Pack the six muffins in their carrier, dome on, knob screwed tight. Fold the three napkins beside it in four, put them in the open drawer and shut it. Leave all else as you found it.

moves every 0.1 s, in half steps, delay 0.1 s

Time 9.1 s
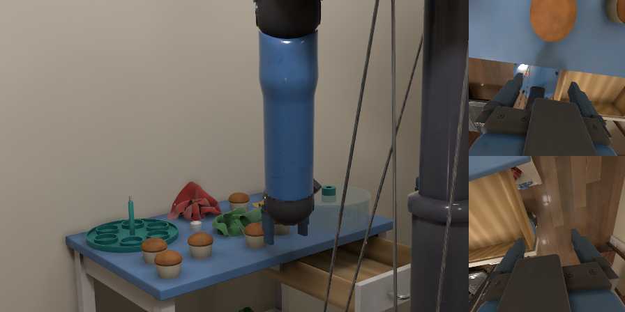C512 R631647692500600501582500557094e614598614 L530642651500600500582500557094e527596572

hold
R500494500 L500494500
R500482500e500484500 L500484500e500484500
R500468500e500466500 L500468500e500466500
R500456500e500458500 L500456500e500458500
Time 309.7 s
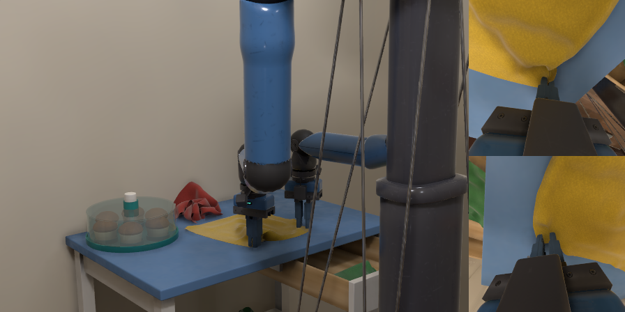C512 R546652706499600501405499531013e602583650 L512652670500600500585500448002e517583591

hold
R502506499499500498497
hold
R502506499499500498497
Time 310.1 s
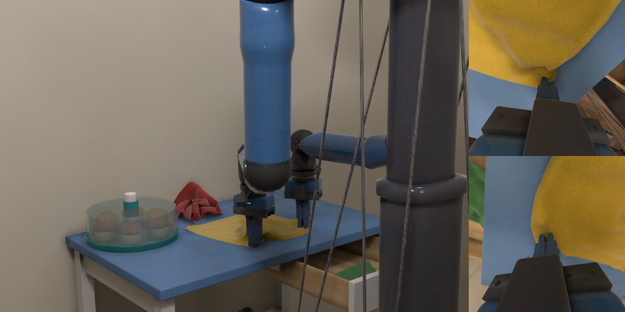C512 R546652706499600501405499531004e602583650 L512652670500600500585500448002e517583591

hold
hold
hold
R504492499499500498530
R509480498
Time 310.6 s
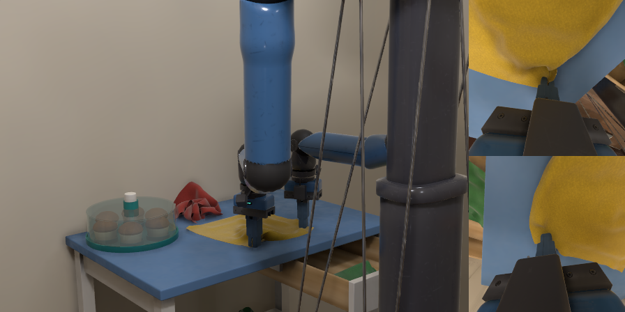C512 R546651706500600500405500531000e602583650 L512652670500600500585500448002e517583591

R513478497500502500500
R519484494500506500500
R520492493
R517496496500504500500
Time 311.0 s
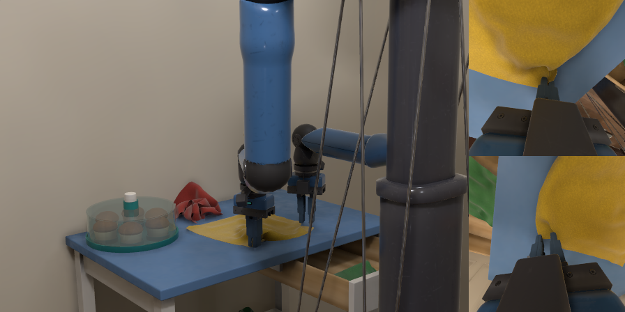C512 R550647705500600500406500534029e604584647 L512652670500600500585500448002e517583591

R509498498
hold
hold
hold
hold
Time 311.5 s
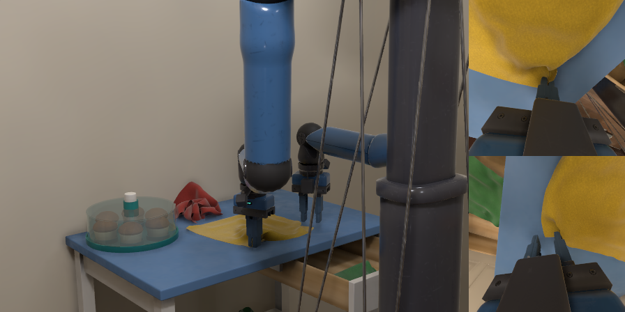C512 R551647705500600500406500535030e605584646 L512652670500600500585500448002e517583591

R498512501501508502500
R496524501501514502500
R496518501501510502500
hold
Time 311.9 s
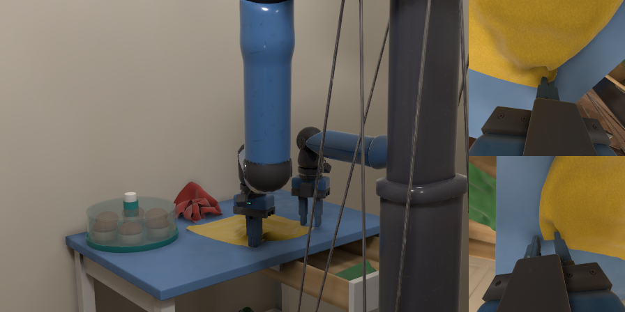C512 R551650705499600501409498541030e605584646 L512652670500600500585500448002e517583591

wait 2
R500502500
R500506500
R500508500
R500508500
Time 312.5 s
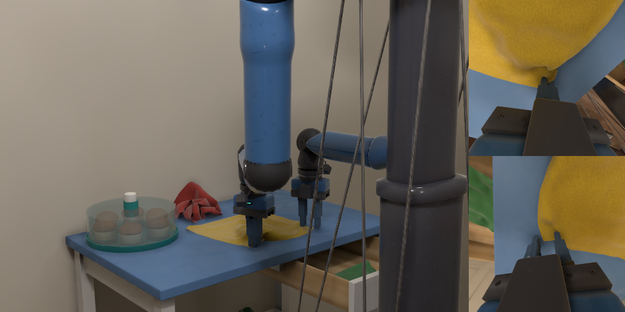C512 R551651705499600501409498541030e605584646 L512652670500600500585500448002e517583591

hold
R500504500
hold
hold
R500504500499500498497
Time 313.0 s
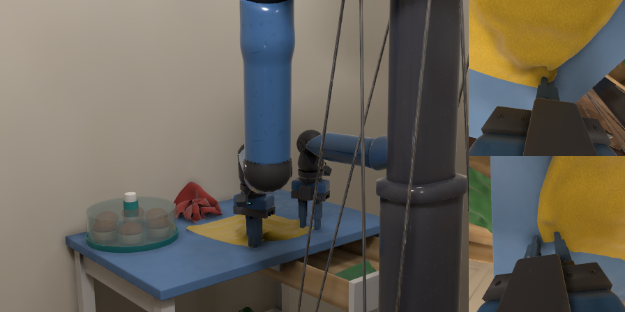C512 R550652705498600502409498541030e605584646 L512652670500600500585500448002e517583591

hold
hold
hold
hold
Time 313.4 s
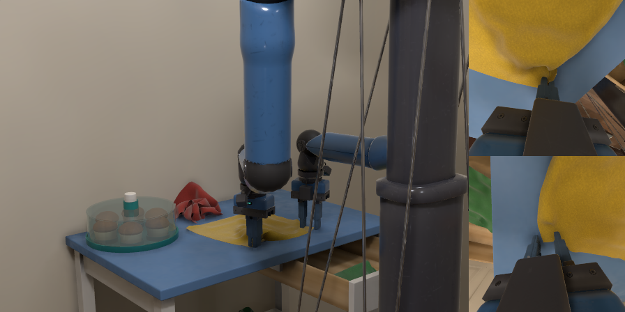C512 R550652705498600501409498541027e605584646 L512652670500600500585500448002e517583591

R502504499500500500497
hold
R502504499499500498497
hold
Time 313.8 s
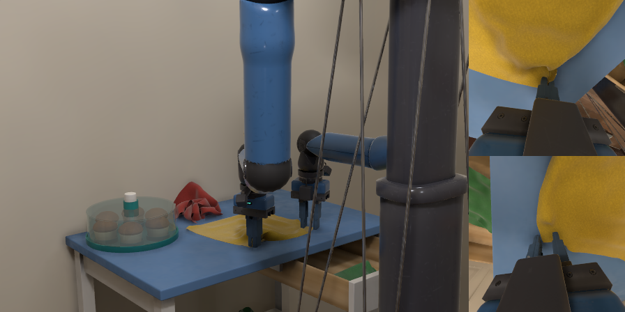C512 R550652705498600501409498541021e605584646 L512652670500600500585500448002e517583591

R502504499499500498497
hold
R502504499499500498497
hold
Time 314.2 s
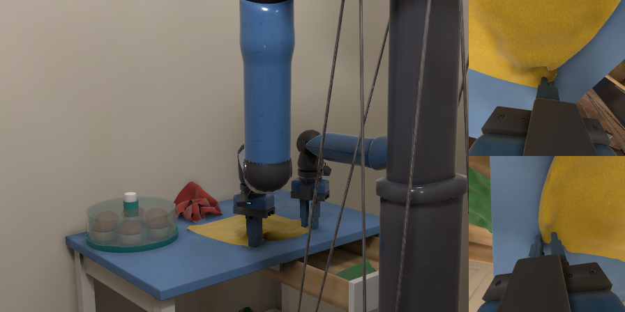C512 R550652705498600501409498541016e605584646 L512652670500600500585500448002e517583591

R502504499499500498497
hold
R502504499500500500497
hold
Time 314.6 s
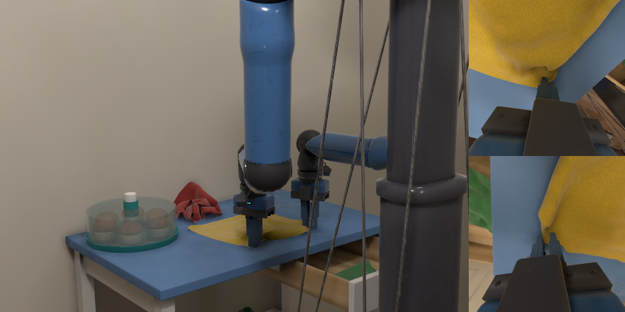C512 R550652705498600501409498541010e605584646 L512652670500600500585500448002e517583591

R503504500499500498497
hold
R502504499500500497497
hold
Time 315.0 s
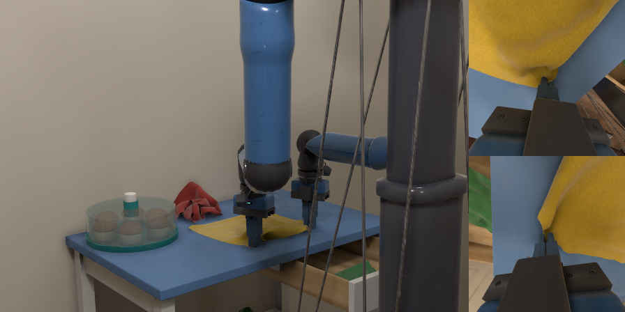C512 R550652705498600501409498541001e605584646 L512652670500600500585500448002e517583591

hold
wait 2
R505496496499508498500 L492494494500508500505
R505486493499518498500 L485484489500514500500
R506472492499526498500 L480472486500520500500
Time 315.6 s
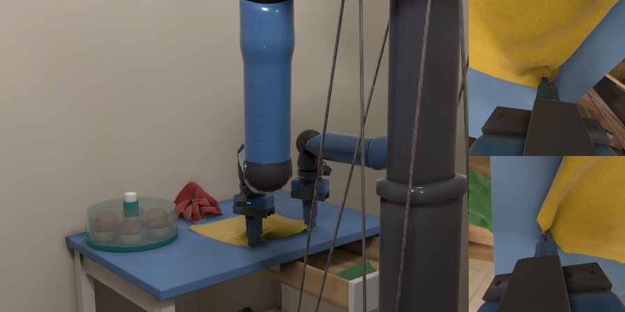C512 R551651704499600501411499545001e605584646 L511651669500600500583500444002e517584589

R506464489499530498500 L476462484500524500500
R502460490500530500500 L475458487500522500500
R500458494502526499500 L478456490500518503500
R494456500503520500500 L481454493501516504500
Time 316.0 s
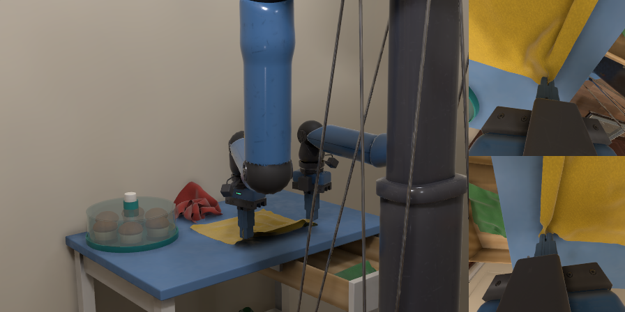C512 R551643702500600501423499564001e607584645 L506642666500600501573500432002e517584587

R490452504503518503500 L482454497503512503500
R491450505503516503500 L483454502503510503500
R490452506504514502500 L483454502504510505500
R490456506504514502500 L484456500504510505500
